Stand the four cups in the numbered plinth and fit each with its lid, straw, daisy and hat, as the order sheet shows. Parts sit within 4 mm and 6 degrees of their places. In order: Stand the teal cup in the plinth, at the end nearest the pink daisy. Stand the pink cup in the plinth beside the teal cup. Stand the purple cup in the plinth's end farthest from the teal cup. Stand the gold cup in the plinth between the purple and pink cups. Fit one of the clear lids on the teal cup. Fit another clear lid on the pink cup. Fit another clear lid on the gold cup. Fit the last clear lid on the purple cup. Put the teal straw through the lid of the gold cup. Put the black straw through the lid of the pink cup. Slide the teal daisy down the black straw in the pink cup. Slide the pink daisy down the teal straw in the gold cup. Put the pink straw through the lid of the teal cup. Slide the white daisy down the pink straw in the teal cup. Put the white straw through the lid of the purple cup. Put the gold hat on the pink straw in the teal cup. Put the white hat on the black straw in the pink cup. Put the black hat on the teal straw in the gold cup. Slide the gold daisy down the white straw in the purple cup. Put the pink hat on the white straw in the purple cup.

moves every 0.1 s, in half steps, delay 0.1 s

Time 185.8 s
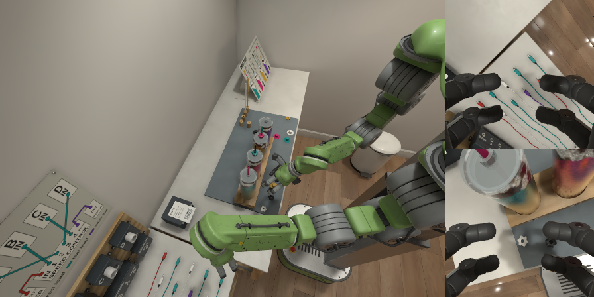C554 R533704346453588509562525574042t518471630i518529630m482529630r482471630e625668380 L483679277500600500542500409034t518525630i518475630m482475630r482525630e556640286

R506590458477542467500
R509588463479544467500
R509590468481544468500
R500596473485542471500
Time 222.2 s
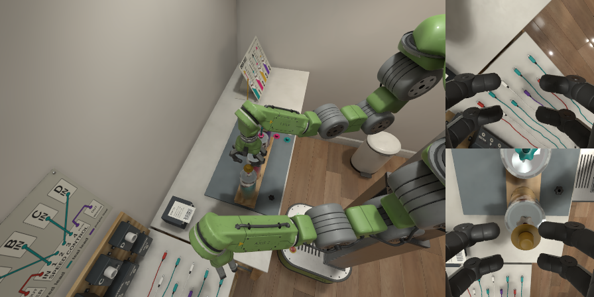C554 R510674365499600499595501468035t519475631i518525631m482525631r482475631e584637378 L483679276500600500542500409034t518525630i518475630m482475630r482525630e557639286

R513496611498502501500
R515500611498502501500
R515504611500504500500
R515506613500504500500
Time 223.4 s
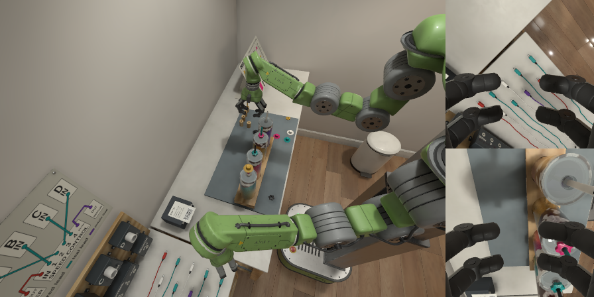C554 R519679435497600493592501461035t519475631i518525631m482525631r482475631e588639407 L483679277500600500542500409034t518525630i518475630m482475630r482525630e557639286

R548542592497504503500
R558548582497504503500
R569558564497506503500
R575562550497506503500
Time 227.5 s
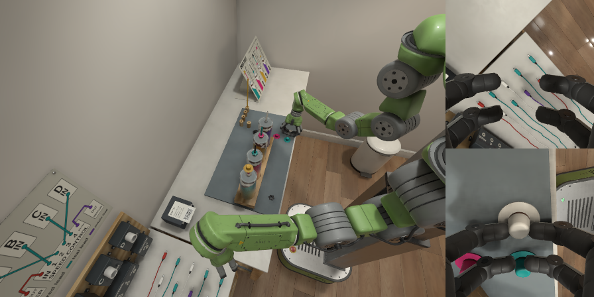C554 R582751452489598481587500451015t519485630i518515630m482511628r482488628e623672397 L483679277500600500542500409034t518525630i518475630m482475630r482525630e557639286

hold
R502498499
R500490500
R496480501500502500500
R485462507500506500500
R472446511500510500500
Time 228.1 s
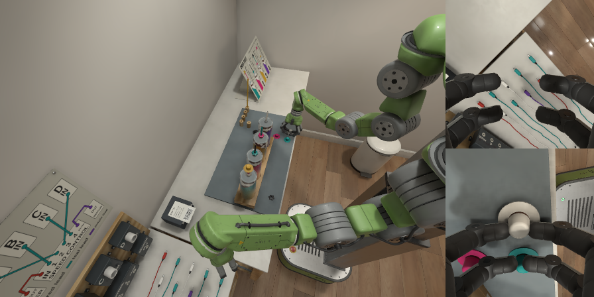C554 R581748452489598481586500450015t519485630i518515630m482510628r482490628e623671397 L483679277500600500542500409034t518525630i518475630m482475630r482525630e557639286

R454428515500512500500
R442418516500512500500
R435410519500512500500
R434412517499512498500
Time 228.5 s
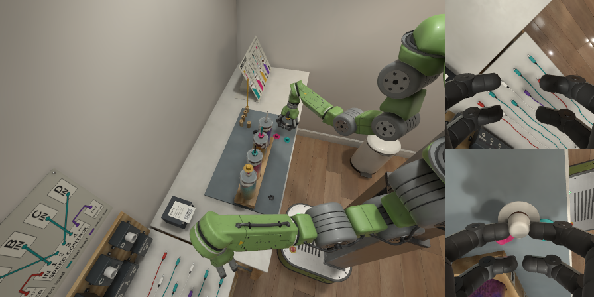C554 R571733455488598483582500443015t519485630i518515630m482510628r482490628e619667402 L483679277500600500542500409034t518525630i518475630m482475630r482525630e557639286

R432412516499514498500
R430414510498514501500
R425414507500514500500
R423418504500514500500
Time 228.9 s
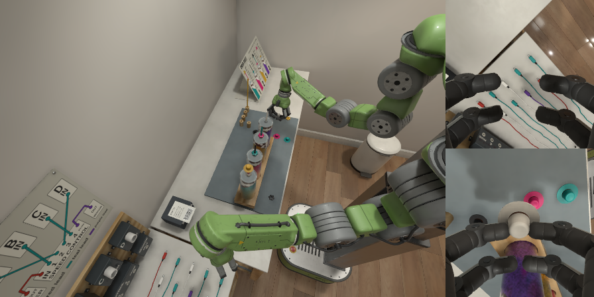C554 R555714458487598484576500435015t519485630i518515630m482510628r482490628e610660409 L483679277500600500542500409034t518525630i518475630m482475630r482525630e557639286

R421422496500516500500
R419424488501516502500
R417428476501518502500
R417432464500520500500
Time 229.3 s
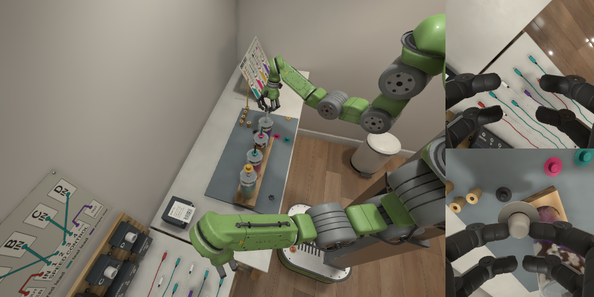C554 R540700458486598486569500428015t519485630i518515630m482510628r482490628e602655413 L483679277500600500542500409034t518525630i518475630m482475630r482525630e557639286

R423440449500520500500
R427446435501520502500
R439454421499520503500
R450458409499520503500
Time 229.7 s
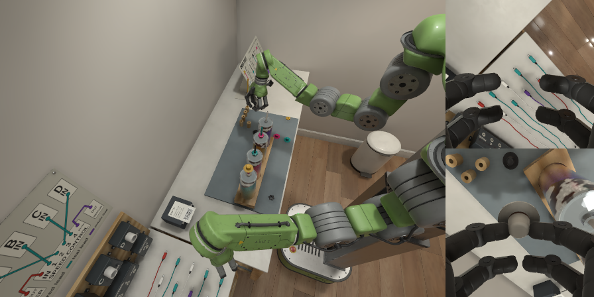C554 R523688448484598489558500418015t519485630i518515630m482510628r482490628e593650412 L483679277500600500542500409034t518525630i518475630m482475630r482525630e557639286

R459464400501520502500
R468468395500518500500
R476474392498518501500
R482478392498518501500
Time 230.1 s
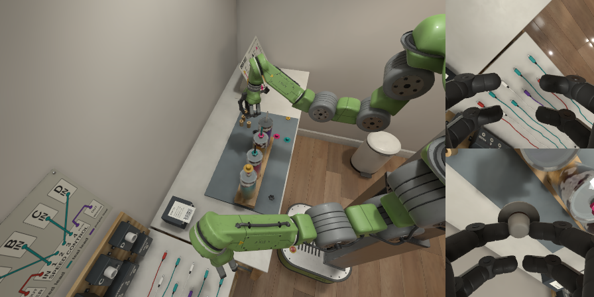C554 R513679425482598492544501410015t519485630i518515630m482510628r482490628e589650401 L483679277500600500542500409034t518525630i518475630m482475630r482525630e557639286

R487482389498516501500
R489484388499516503500e500502454
R494492389499516503500e506496454 Le498502501
R496494390498516501500
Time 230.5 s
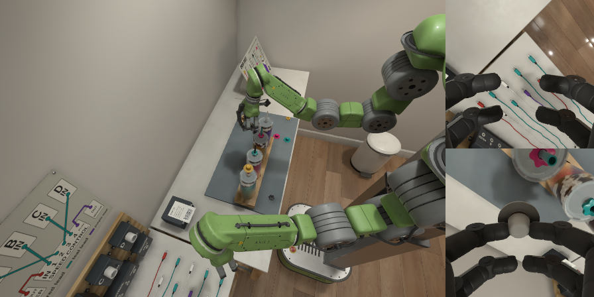C554 R509676402480598494532501405015t519485630i518515630m482510628r482490628e590650391 L483679277500600500542500409034t518525630i518475630m482475630r482525630e557639286

R498498402498514501500
R500502420498510501500
R501504445498506501500
R502502466498504501500
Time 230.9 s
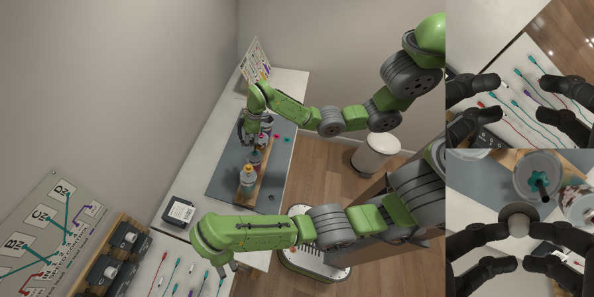C554 R509676382479598496523501403015t519485630i518515630m482510628r482490628e590652384 L483679276500600500543500409034t518525630i518475630m482475630r482525630e557639286

R503500484
hold
hold
hold
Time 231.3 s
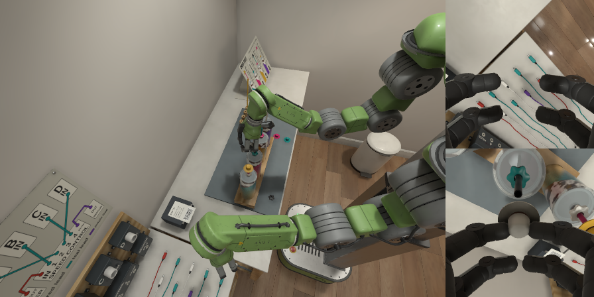C554 R509676379479598496522500402015t519485630i518515630m482510628r482490628e590652383 L483679277500600500542500409034t518525630i518475630m482475630r482525630e557639286

hold
hold
R503500503
hold
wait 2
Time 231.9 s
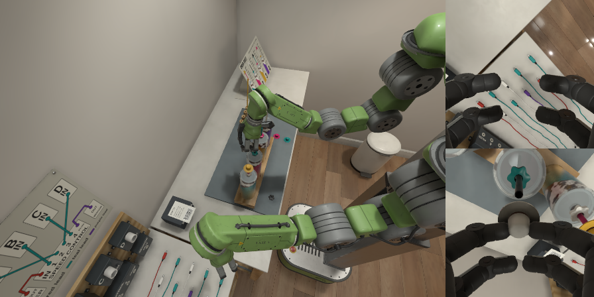C554 R509677379479598495522500402015t519485630i518515630m482510628r482490628e590652383 L483679277500600500542500409034t518525630i518475630m482475630r482525630e557639286

R518498505
R530500507
R532502507
R525502507
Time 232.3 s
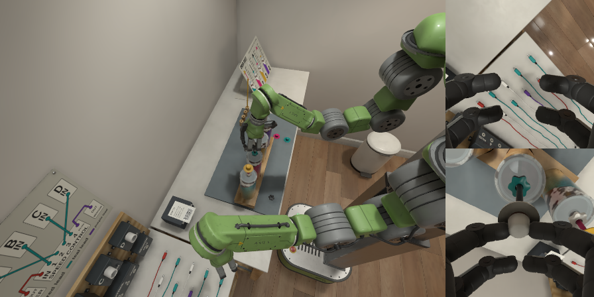C554 R512677380479598495522500402015t519485630i518515630m482510628r482490628e592653383 L483679276500600500542500409034t518525630i518475630m482475630r482525630e557639286

R516506505
R507510502
R503514501
R503516501
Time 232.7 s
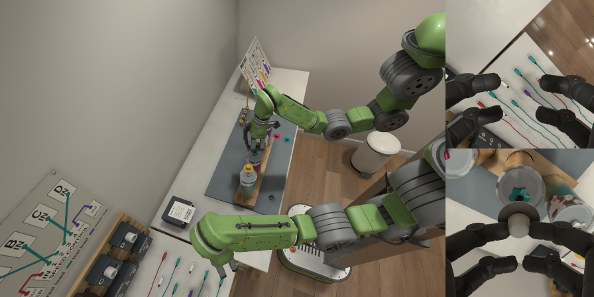C554 R515679380479598495522500402015t519485630i518515630m482510628r482490628e595655384 L483679277500600500542500409034t518525630i518475630m482475630r482525630e557639286

R504514501
R504510501
hold
hold
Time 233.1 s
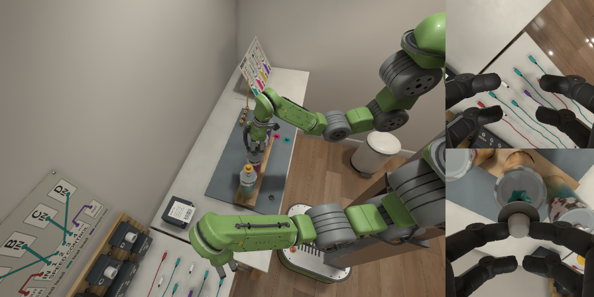C554 R515681380479598495522500402015t519485630i518515630m482510628r482490628e596656384 L483679277500600500542500409034t518525630i518475630m482475630r482525630e557639286

hold
Rt500502499i500495497
R503500501t500501500i500498499
Rt500499500i500501500m500501500r500499500
Rt500499500i500502500m500502500r500498500
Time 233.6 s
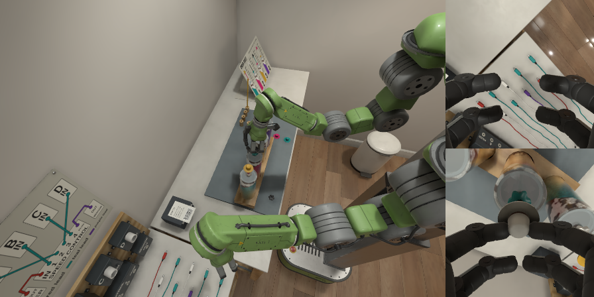C554 R515682380479598495522500402015t519484631i518515630m482510628r482490628e596657384 L483679277500600500542500409034t518525630i518475630m482475630r482525630e557639286

Rt500498499i500502500m500503500r500497500
Rt500497500i500503500m500503500r500497500
Rt500494500i500506500m500508501r500493501
Rt500492500i500509500m500512501r500489501
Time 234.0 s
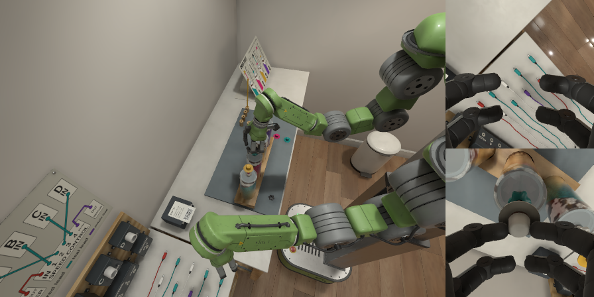C554 R515682380479598495522500402019t519482630i518517630m482512628r482487628e596657384 L483679277500600500542500409034t518525630i518475630m482475630r482525630e557639286

Rt500494500i500506500m500511501r500489501
Ri500504500m500507501r500493501
Rr500496501
Rm500502501
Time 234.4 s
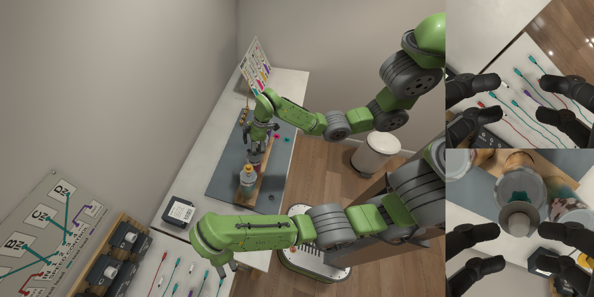C554 R515682380479598495522500402035t519474631i518525630m482524630r482475630e596657384 L483679277500600500542500409034t518525630i518475630m482475630r482525630e557639286

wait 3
R503500501
hold
R503498501
R503494501
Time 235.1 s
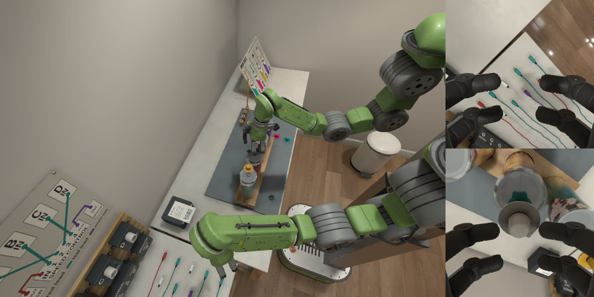C554 R515682380479598495522500402035t519474631i518526630m482525631r482475630e596657384 L483679277500600500542500409034t518525630i518475630m482475630r482525630e557639286

R503486501
R503478503
R505466509499502498500
R505458522501506497500
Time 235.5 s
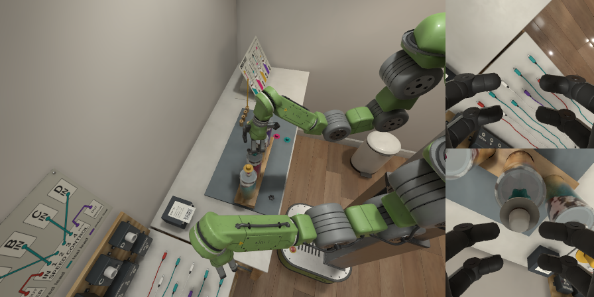C554 R515679381479598495522500402035t519474631i518526630m482525631r482475630e596655384 L483679277500600500542500409034t518525630i518475630m482475630r482525630e557639286

R506466546501510496500
R510482570498514492500
R510504591497520490500
R510522604499524490500
